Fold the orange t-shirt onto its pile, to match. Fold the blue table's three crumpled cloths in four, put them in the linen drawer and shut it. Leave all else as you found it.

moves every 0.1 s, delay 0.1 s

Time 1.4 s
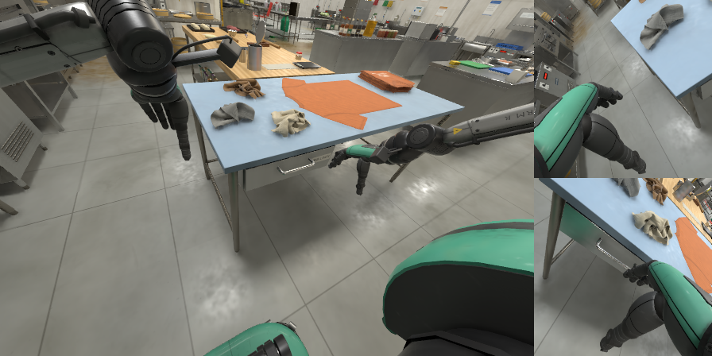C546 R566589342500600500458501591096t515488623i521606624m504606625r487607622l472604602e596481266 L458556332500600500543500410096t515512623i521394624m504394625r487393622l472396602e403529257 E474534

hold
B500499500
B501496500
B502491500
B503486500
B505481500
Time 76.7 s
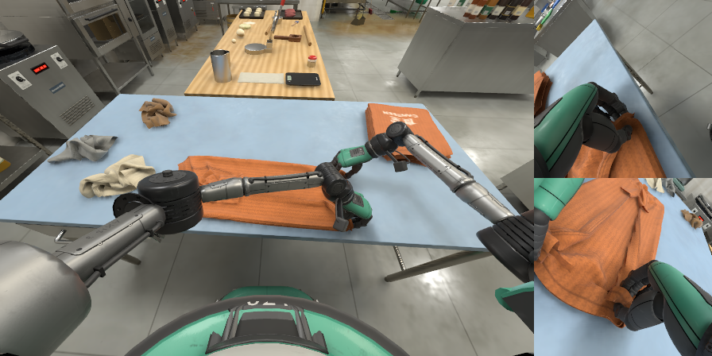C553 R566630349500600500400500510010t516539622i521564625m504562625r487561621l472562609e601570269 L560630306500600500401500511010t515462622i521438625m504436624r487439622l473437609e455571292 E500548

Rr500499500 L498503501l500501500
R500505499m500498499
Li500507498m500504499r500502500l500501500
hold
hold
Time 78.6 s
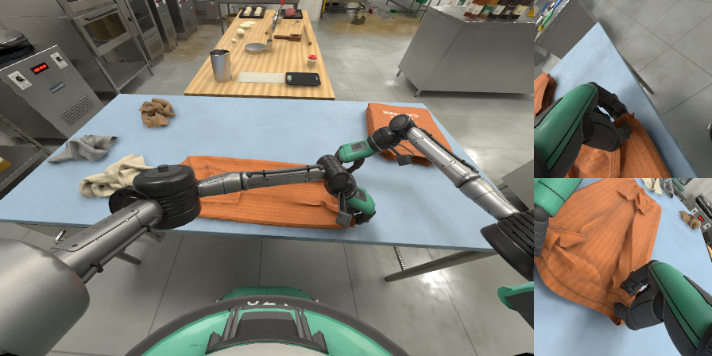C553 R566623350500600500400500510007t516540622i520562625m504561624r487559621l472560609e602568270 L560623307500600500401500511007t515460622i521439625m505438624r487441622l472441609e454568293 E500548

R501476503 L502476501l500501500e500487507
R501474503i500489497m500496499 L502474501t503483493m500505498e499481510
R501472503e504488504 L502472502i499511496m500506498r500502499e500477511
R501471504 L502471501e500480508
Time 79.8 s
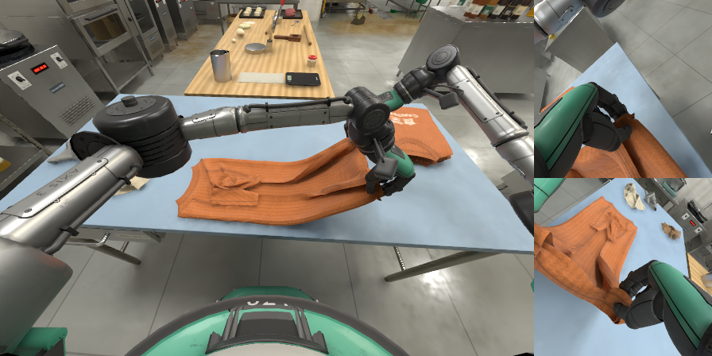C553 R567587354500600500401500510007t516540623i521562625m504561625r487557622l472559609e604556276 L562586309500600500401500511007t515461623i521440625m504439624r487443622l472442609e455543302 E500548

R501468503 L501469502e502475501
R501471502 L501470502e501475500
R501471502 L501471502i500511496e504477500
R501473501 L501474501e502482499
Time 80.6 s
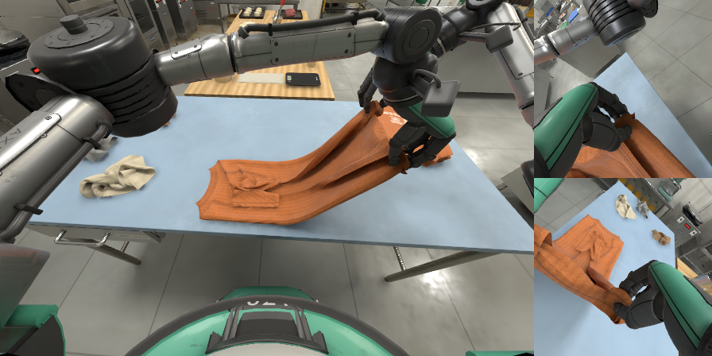C553 R569562356500600500401500510007t516540623i521562625m504561625r487557622l472559609e602546282 L563562310500600500401500511007t515461623i521440625m504439624r487443622l472442609e457521302 E500548

R501483501 L501483501
R500488500 L500488500e501490498
R500491500 L500491500e501489498
R500495500 L500495500e500490498
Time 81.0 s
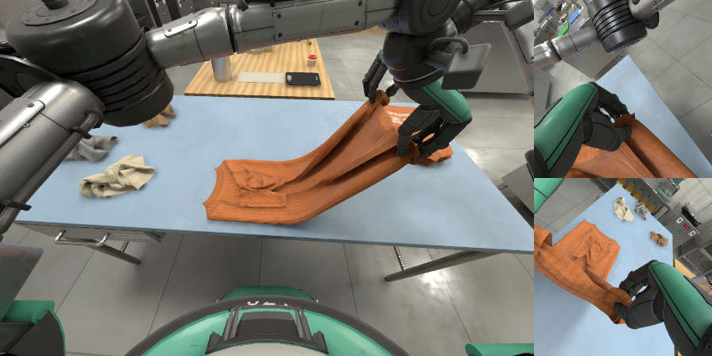C553 R569557356500600500401500510007t516540623i521562625m504561625r487557622l472559609e601543284 L563557310501600500401501511007t515461623i521440625m504439624r487443622l472442609e457517301 E500548

R500498500 L499499500
hold
hold
L500499500
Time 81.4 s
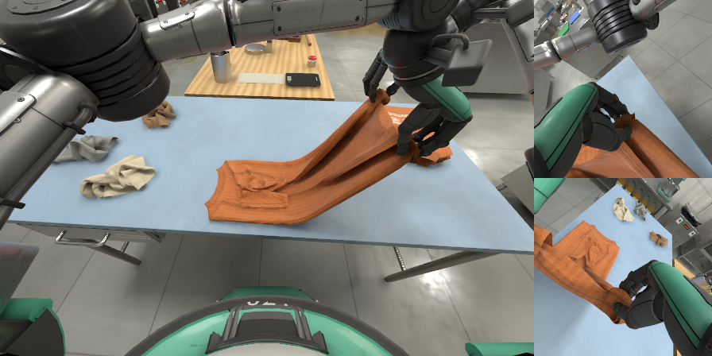C553 R569557357500600500401500510007t516540623i521562625m504561625r487557622l472559609e601543284 L563557310501600500401501511007t515461623i521440625m504439624r487443622l472442609e457517301 E500548

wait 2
R500499499
L500499499
hold
R500500499
L500500499
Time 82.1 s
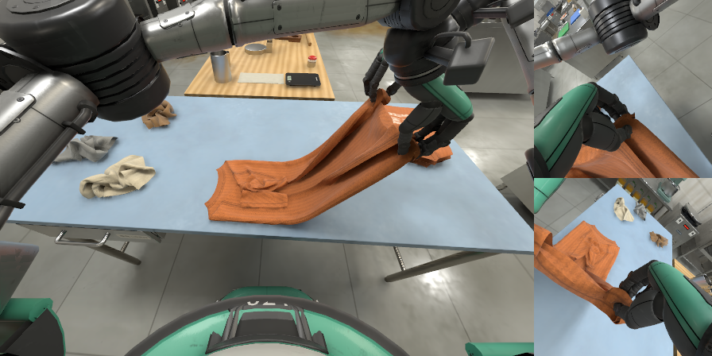C553 R569557356500600500401501510007t516540623i521562625m504561625r487557622l472559609e601543284 L563557310501600500401501511007t515461623i521440625m504439624r487443622l472442609e457517301 E500548

hold
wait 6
R498500500 L499500500
R496500500 L497500500
R494501500 L494501500
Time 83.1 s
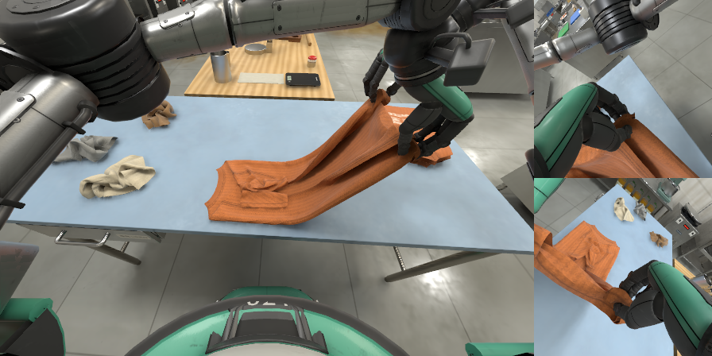C553 R569557356500600500401500510007t516540623i521562625m504561625r487557622l472559609e601543284 L563557310501600500401501511007t515461623i521440625m504439624r487443622l472442609e457517301 E500548

R492502500 L491502500
R489503500 L489504500
R486504501 L487504500
R484506501 L484505500
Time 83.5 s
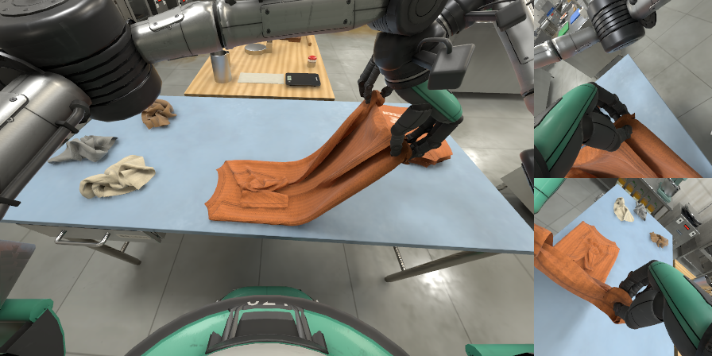C553 R565558357501600500401501510007t516540623i521562625m504561625r487557621l472559609e600545284 L559558310501600500401501511007t515461623i521440625m504439624r487443622l472442609e452518302 E500548

R482507501 L481506501
R479507501 L479508501
R477508501 L478509500
R476509501 L477509500500500501500e477500500
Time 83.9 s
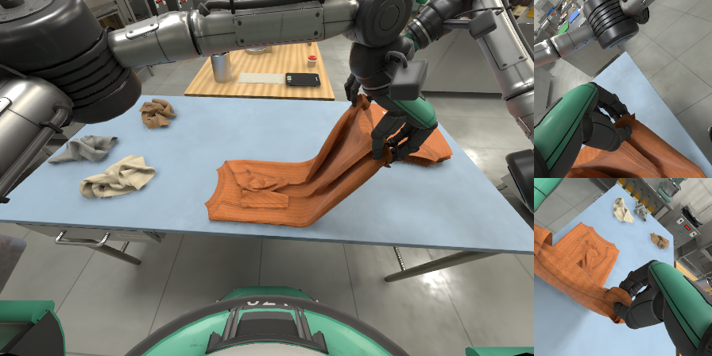C553 R557561357501600500401501510007t516540623i521562625m504561625r487557621l472559609e597547286 L551561311501600500401501511007t515461623i521440625m504439624r487443622l472442609e443520303 E500548

R475510502 L476510501
R475511502 L474511501
R473511502 L473512501
R472514502 L472514501500500499500
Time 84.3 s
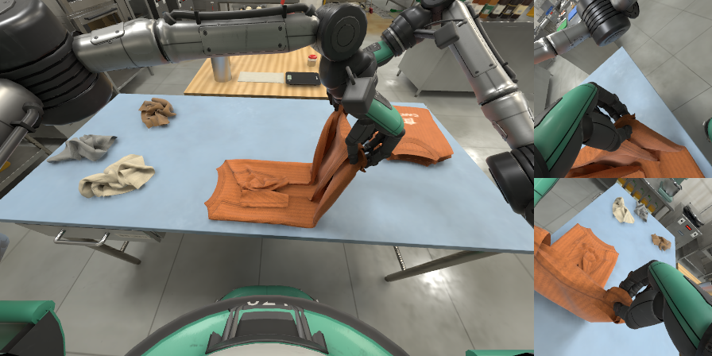C553 R546565358500600500401500510007t516540623i521562625m504561625r487557621l472559609e593550288 L541565311500600500401500511007t515461623i521440625m504439624r487443622l472442609e432521302 E500548

R471515502 L471515501
R470516502500501499500e490504505 L470516502499500498500e469510494
R469517502500501498500 L470517502499500497500e469512492
R470518502500501498500 L470519502499500497500e468514490
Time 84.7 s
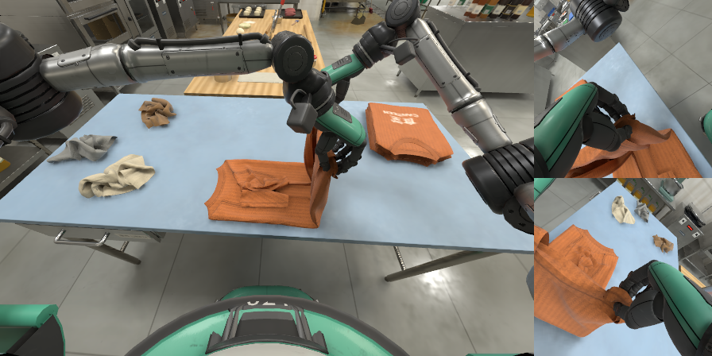C553 R534572359502600499401502511007t516540623i521562625m504561624r487557621l472559609e589552290 L528572312503600500401503510007t515461623i521440625m504439625r487443622l472442609e419526300 E500548

R470519502500501498500 L470520502499500497500e468514488
R469520501500501498500 L470520502499500497500
R470522502500501498500 L470521501500500497500
R470523502500501498500 L470522502500500497500
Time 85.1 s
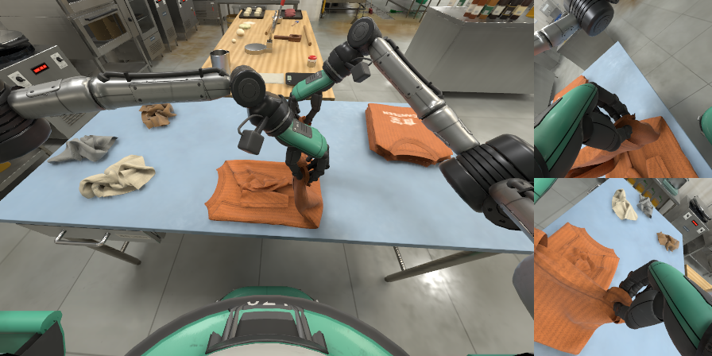C553 R521581360505600499401505512007t516540623i521562625m504561624r487557621l472559609e582555293 L516581313508600499401508510007t515461623i521440625m504439625r487443622l472442609e406533295 E500548

R471522502t501517493 L471522502500500497500
R471522502501500498500i499488496 L472522502499500497500
R472523502501501498500 L473522502499500497500
R473523502500502498500 L473522502500499497500
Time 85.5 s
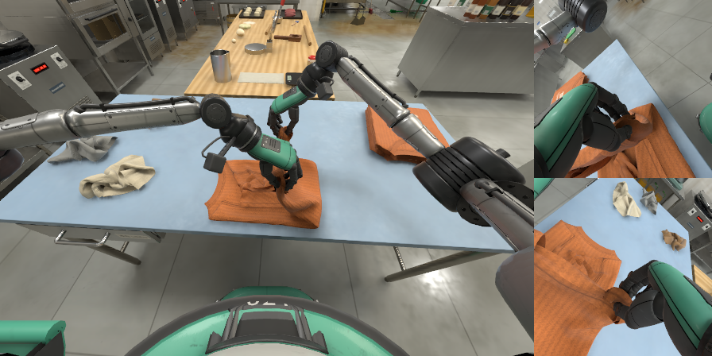C553 R510590361507600499401507513007t516540623i521562625m504561624r487557621l472559609e575557294 L505590314512599499401512510007t515461623i521440625m504439625r487443622l472442609e398538289 E500548

R474523502 L474523502500499497500e481509482
R475522502500502499500 L475523501500500497500
R477522502500503499500m500495498 L477522501500499498500
R478522502500503499500 L478522501499499498500
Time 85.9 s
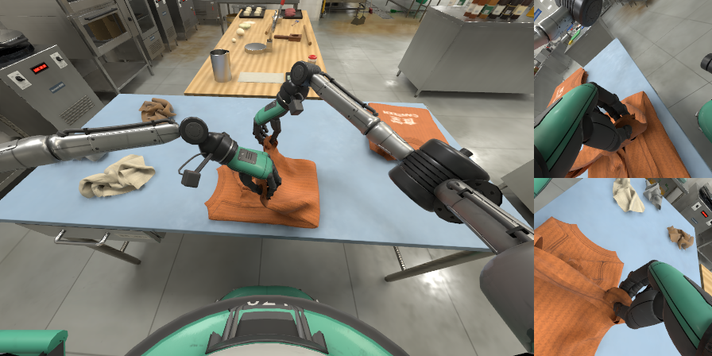C553 R498600362510599498402510516007t516540623i521562625m504561624r487557621l472559609e565560296 L493600315517599499402517510007t515461623i521440625m504439625r487443622l472442609e389544280 E500548

R479522501500502499500 L479522502499499497500
R480521501501502499500 L480521502500499497500
R481520502501502499500r500499500 L481520501
R483519502500502499500 L482519501500500498500
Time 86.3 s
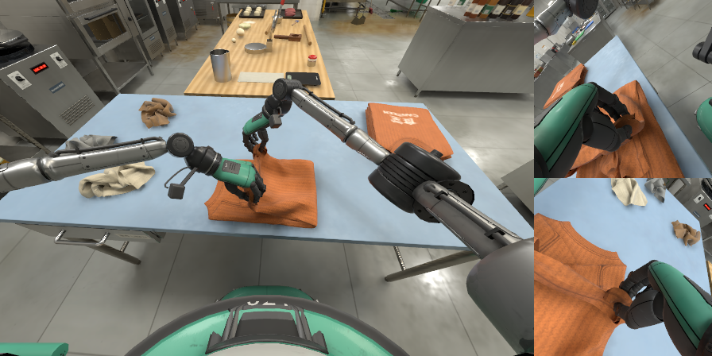C553 R489610363511599497403512519007t516540623i521562625m504561624r487557621l472559609e556562296 L484610316521598498403521508007t515461623i521440625m504439625r487443622l472442609e385548274 E500548

R484519501500502499500 L484519501500499498500
R486517501 L486517501500499498500
R487515501500501499500l500499500 L487515501
R489513501500502499500 L489513501500500499500
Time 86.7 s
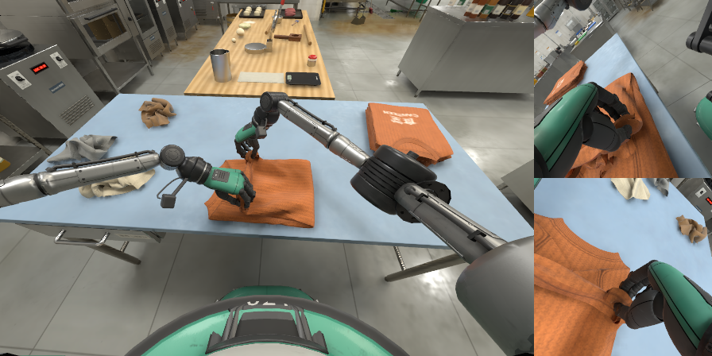C553 R482618364512599497403513521007t516540623i521562625m504561624r487556622l472559609e548562296 L477617316524597498403524507006t515461623i521440625m504439625r487443622l472442609e383551270 E500548

R490512501 L490512500500499499500
R492510501e490497500 L492510500500499499500e499501497
R494508500501501500500e493495501 L494508500500500499500e499500499
R496505500e496497502 L496505501500500499500
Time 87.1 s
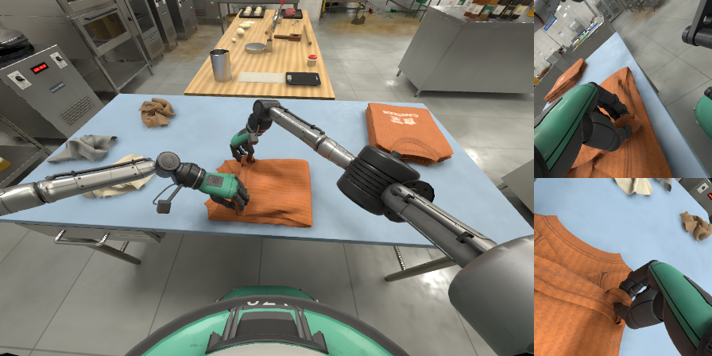C553 R478623364513599496404514523007t516540623i521562625m504561624r487556622l472558609e544561296 L473622317525597498403525507006t515461623i521440625m504439625r487443622l472442609e382552268 E500548

R497503500e496498502 L498503500
R499502500500500500500i499487496
hold
L500500500
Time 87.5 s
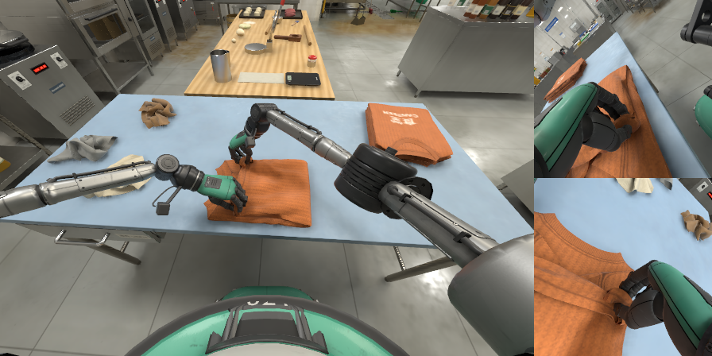C553 R477624365513599497404514524007t515540623i521562625m504561624r487556622l472558609e543561296 L473624317526597498404526507006t515461623i521440625m504439625r487443622l472442609e382552268 E500548

Rm501494498
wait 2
R499500500
R499500500500499501500t502515494i500489496m500495498 L500500500500500501500t502485494
R498500500t501512496i500491497m500496499e500496502 L500501500500500502500t502488496i499508497m500504499
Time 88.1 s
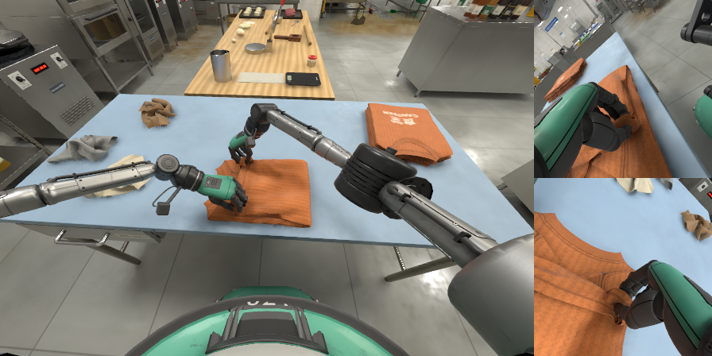C553 R477624365513599497404514524007t515539623i521562625m504560625r487556622l472558609e543561296 L473624317526597498404526507007t515461623i521440625m504439625r487443623l472442609e382552268 E500548

R499501500t501510497i500492498m500497499e501496502 L500501499500500502500t502490497i499507498m500503499
R499501501500499501500t500506498i500494498m500498499r500501500l500502500e500496500 L500500500500500502500t501494498i499505498m500502499r500500499l500498500
Rt500498500i500498499m500501500r500504500l500505500e499498500 L499500500500500502500t501502500i500501500m499500500r500496499l500495500
R499500500501499501500t499491501i500503500m500504500r500509500l500509500 L499500500500500502500t500509501i500496500m500496500r500492499l500491500
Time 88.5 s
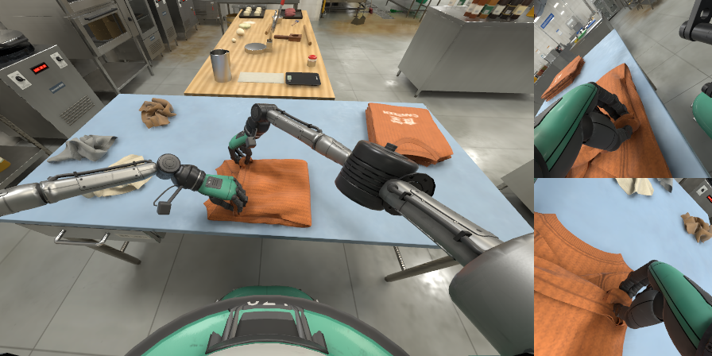C553 R477625365512599497403512522009t516537623i521562625m504561625r487558622l472560609e542559297 L472624317522597498403522507009t515463623i521440625m504439625r487441622l472440609e383552269 E500548

R499500499501499502500i500501500m500502500r500506500l500506500 L500501499500500502500t500507501i500497500m500498500r500495500l500494500
R499500500t500488500i500506500m500506500r500508500l500508500e502497501 L500500500500500503500t500511501i500492500m500493500r500492500l500492500
R499500500500499501500t500495500i500502500m500502500r500502500l500502500e500495502 Lt500505500i500497500m500498500r500498500l500497500
R499499500500499501500t500493500i500506500m500507500r500507500l500507500e501496502 L499499500501500502500t500507500i500493500m500494500r500493500l500493500
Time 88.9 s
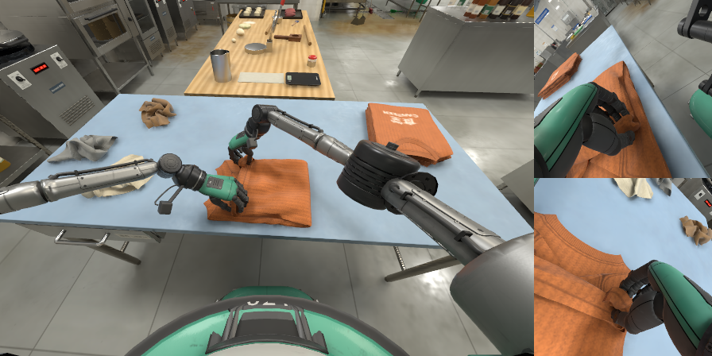C553 R476625365510599498403510521026t515526624i521567625m504566625r487567622l472569609e543559297 L472625317519598498402519507026t515474624i521433625m504433625r487433622l472431609e383551270 E500548

R500500500500499502500t500498500i500502500m500503500r500503500l500503500e502499501 L499500499500500503500t500501500i500498500m500498500r500498500l500498500
Rt500494500i500507500m500507500r500508500l501508500 L499499500500500503500t500506500i500494500m500493500r500493500l500493500
R501500500500499502500t500498500i500502500m500502500r500502500l501502500 L499499500500500502500t500502500i500498500m500497500r500498500l500497500
R500499499t500493500i500507500m500507500r500506500l500506500 L499499500500499502500t500507500i500493500m500493500r500493500l500493500
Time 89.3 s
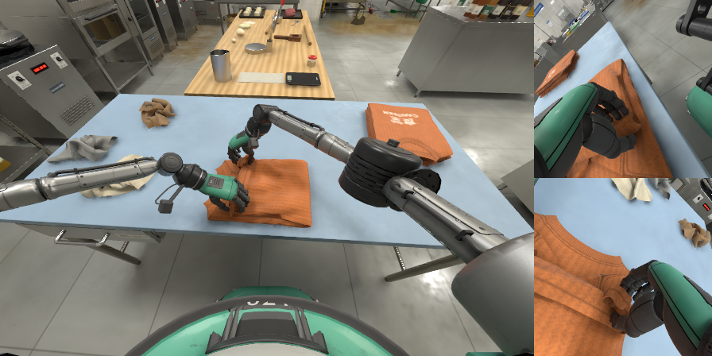C553 R476625365508600498402508519036t515521624i521572625m504573625r487573622l473575610e544558297 L471624317515599499401515507036t515479624i521428625m504427625r487427622l472425610e383550270 E500548

R500496499501499502500t500498500i500502500m500502500r500502500l500502500 L498496500500498503500t500502500i500498500m500498500r500498500l500498500
R501489499501499502500t500495500i500505500m500504500r500505500l500504500 L497490500500497503500t500507500i500493500m500494500r500493500l500494500
R502484499500499502500t500498500i500502500r500502500 L497484501500496503500t500502500i500498500m500498500r500498500l500498500
R502478499500499503500t500497500i500503500m500503500r500503500l500503500 L496479502500495503500t500507500i500493500m500493500r500493500l501494500
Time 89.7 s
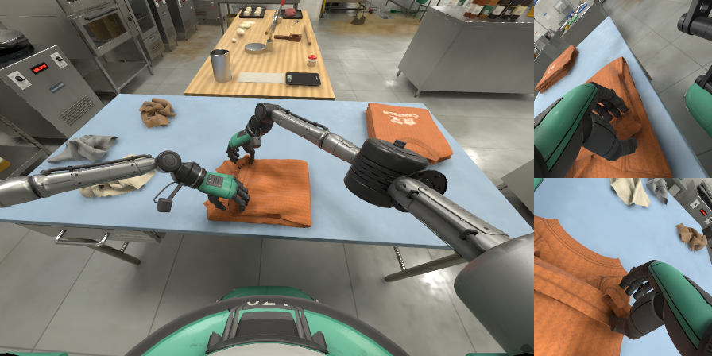C553 R476621364505600499402505518045t515517624i521577625m504577625r487578622l473579610e548558298 L470621317511599499401511502047t515484624i521422625m504422625r487421622l472420610e382548269 E500548

R502477499t500498500 L496477501500495503500t500502500i500499500m500498500r500498500l501498499
R502480498500500502500m500502500r500502500 L495479502500495503500t500507500i500494500m500494500r501494500l500494499
R502484497501500503500m500501500 L496483503500494503500t500502500i500498500m500499500r501498500l500498500
R503490497501499502500 L496490503500491503500t501507500i500493500m500493500r500493500l500493500
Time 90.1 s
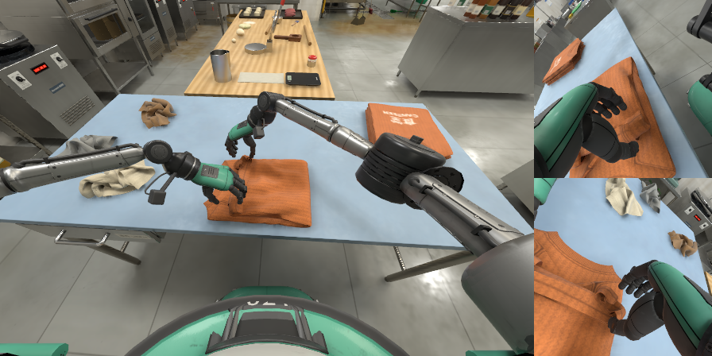C553 R477613364501600500402501518049t515515624i521579625m504579625r487580622l472581610e554557299 L468612318507600500400507494058t514489624i521417625m504417625r488416622l472414609e379544267 E500548

R504496497500499501500 L497496503500488502500t501502500i500498500m500498500r500498500l500498500
R504499497499499500500 L497499504499486501500t500507500i500494500m500493500r500494500l500495499e496494495
R505500496499499500500 L496500504499484500500t500503500i500498500m500498500r500498500l500499500e496494494
R507500495500498500500 L496500505500483500500t500505500i500495500m500495500r500495500l500496499
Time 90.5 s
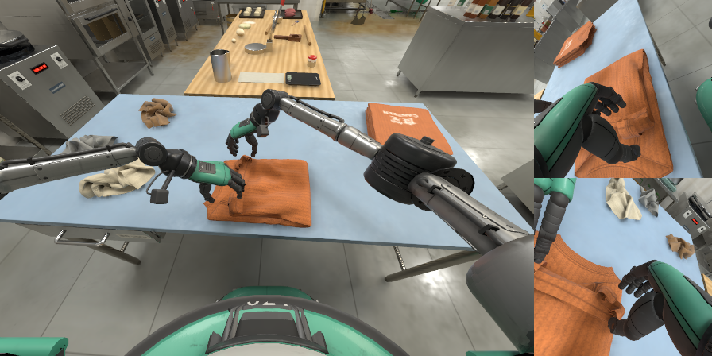C553 R479612362500600500401500516049t515515624i521579625m504579625r487580622l472581610e556557298 L466611320505600500404505474069t515495624i521411625m504411625r488411622l472409608e378541265 E500548

R509500494 L497500505500483501500i500497500m500498500r500498500
R510500493500499500500 L498499506499484501500t500503500i500497500m500497500r500497500l500497499
R511500492500499500500 L498500507499484500500t500503500i500498500m500497500r500497500l500498499
R511501492500498500500e517500498 L498501508500483500500i500498500l500498499
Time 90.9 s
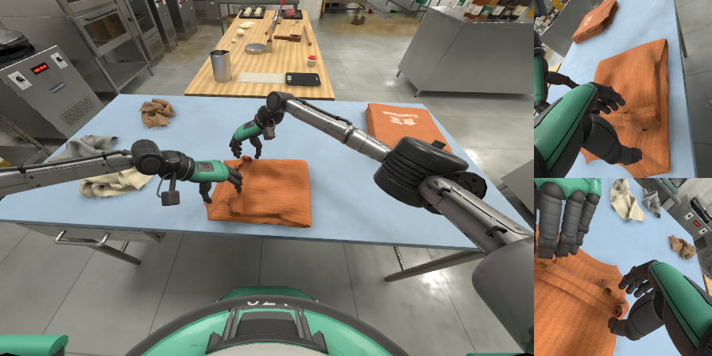C553 R483612360500600500401500514049t515515624i521579625m504579625r487580622l472581610e562559297 L465611323504600501413504451076t515499625i521408626m504408625r488407622l472406608e377541263 E500548

R512501491e517499498 L498501508500483501500t500502500i500498500m500498500r500498500l500498499
R514500491 L498500508499484501500
R515500490500499500500 L498500509499484500500t500502500i500498500m500498500r500498500l500496499
R516502490 L498502509499484501500t500501500
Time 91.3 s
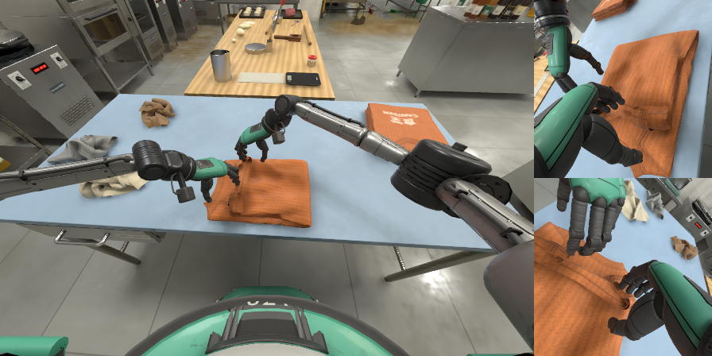C553 R488612356500600501401500512049t515515624i521579625m504579625r487580622l472581610e570559295 L464612327503600501427503432080t515501624i521406626m504406625r488405622l473406607e377542264 E500548

R516502489499498500500 L498502509500485501500t500502500i500498500m500498500l500497499
R516502489 L498501510500485501500t500501500
R517501489 L498502510500485500500t500501500i500499500m500499500r500499500l500499500
R518502488500499500500 L499502510499485500500e505503508
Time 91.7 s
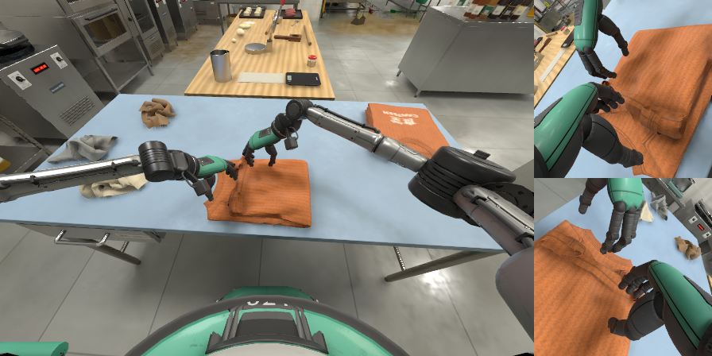C553 R495613351500600500401500511049t515515624i521579625m504579625r487580622l472581610e578560292 L463613331502600501444502417084t515503624i521404626m504404625r487404622l473403606e379544266 E500548

R518502488 L499502511499486501500t500501500i500499500m500499500r500498500l500499500e506502510
R518502488500499500500 L499502511500486501500e507504510
R518503488499499500500 L499503511500486501500t500501500i500499500m500498500l500498499e506505509
R518504488499499500500 L499503510500487501500t500501500i500499500
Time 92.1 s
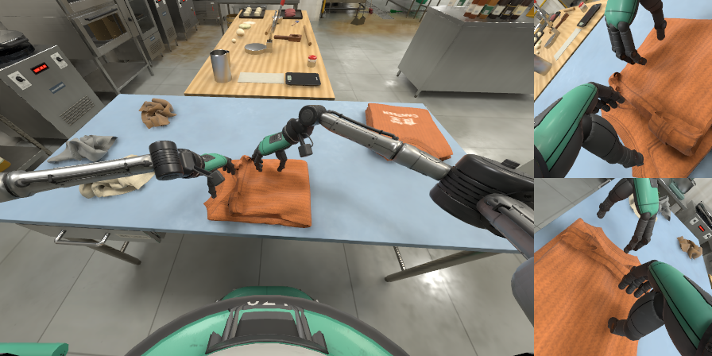C553 R503614346500600500400500509049t515515624i521579625m504579625r487580622l472581610e586561288 L463614335501600501463501407086t515504624i521403626m504403625r487402622l472402606e381545270 E500548

R518503488500499500500 L499503511500488501500t500501500i500499500r500499500
R518503488500499500500 L499504511500488500500
R518503488500499500500 L499504510499488500500t500501500i500499500m500499500r500498500l500499500
R518503489500499500500 L499504510499489501500
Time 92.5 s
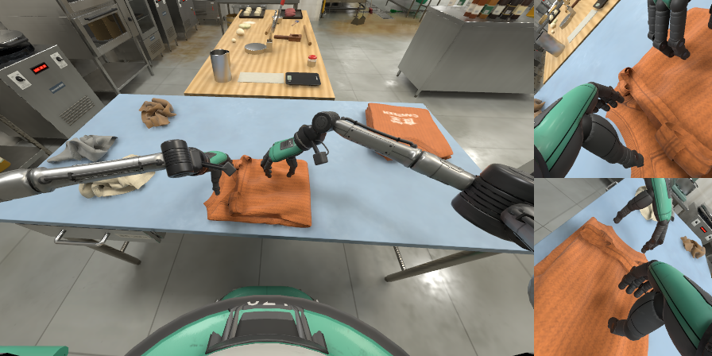C553 R510615340500600500400500508049t515515624i521579625m504579625r487580622l472581610e593561283 L462615340501600500480500402089t515505624i521401625m504402625r487401622l472401605e384548273 E500548

R516503490 L500503509500490501500
R509503493499499500500 L500502506
L500500502500498500500
R500499500
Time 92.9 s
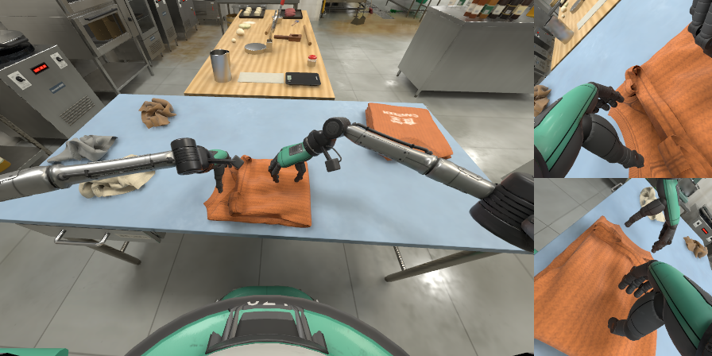C553 R515617337500600500400500507049t515515624i521579625m504579625r487580622l472581610e597561280 L462616343500600500489500401090t515506624i521401625m504401625r487400622l473402606e386549276 E500548

hold
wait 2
R501500500
hold
hold
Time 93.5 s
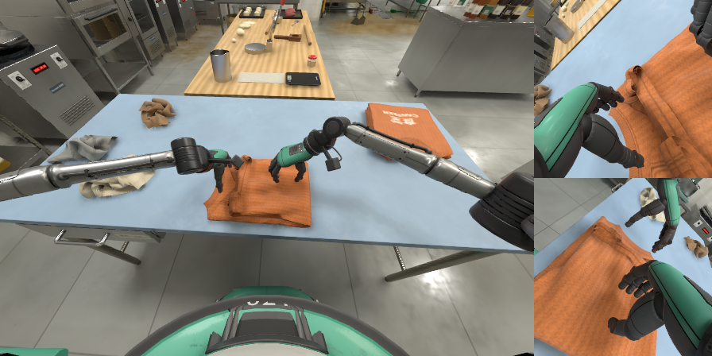C553 R515617338500600500400500507049t515515624i521579625m504579625r487580622l472581610e597561280 L462616343500600500489500401090t515506624i521401625m504401625r487400622l473402606e387549276 E500548

R500500500
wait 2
R500501500 L500502500
R500503500 L500504500
R499506500 L500506499
R499508500 L500508500
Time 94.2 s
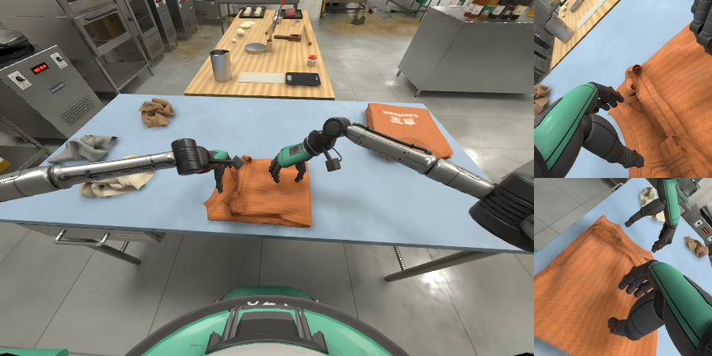C553 R515617338500600500400500507049t515515624i521579625m504579625r487580622l472581610e597562280 L462617343500600500489500401090t515506624i521401625m504401625r487400622l473402606e387550276 E500548

R500509500 L500510500
R500511500 L500512499
R500512499e499501500 L500514499
R499512499 L500514500
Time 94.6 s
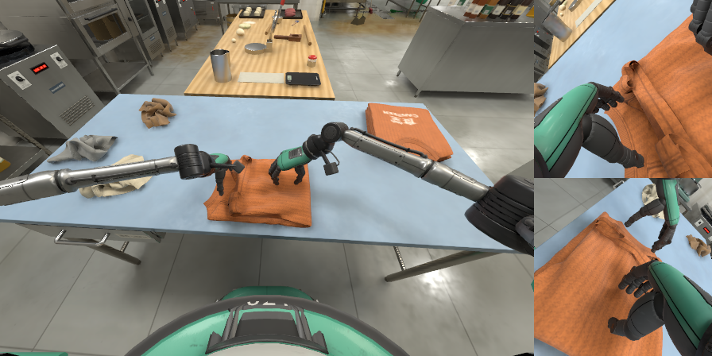C553 R515621338500600500400500507049t515515624i521579625m504579625r487580622l472581610e596563280 L462621342500600500489500401090t515506624i521401625m504401625r487400622l473402606e387551276 E500548

R499511500 L500513500
R499512500 L500513499e503502502
R500510500 L500512500
R500508500 L500509501
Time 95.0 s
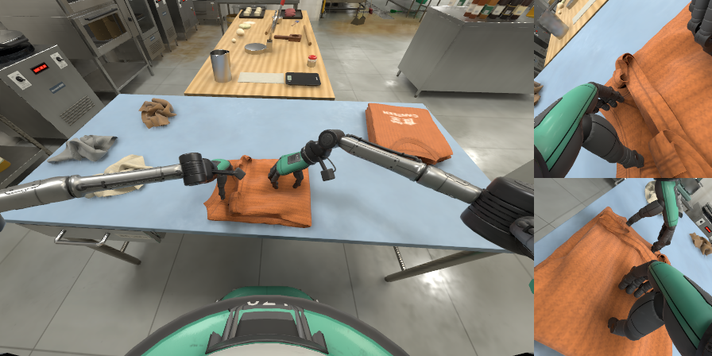C553 R514627338500600499400500506049t515515624i521579625m504579625r487580622l472581610e595565280 L462628343500600500489500401090t515506624i521401625m504401625r487400622l473402606e389553276 E500548

R500507500 L500507499
R500504500 L500504499
hold
R500501500 L500503500
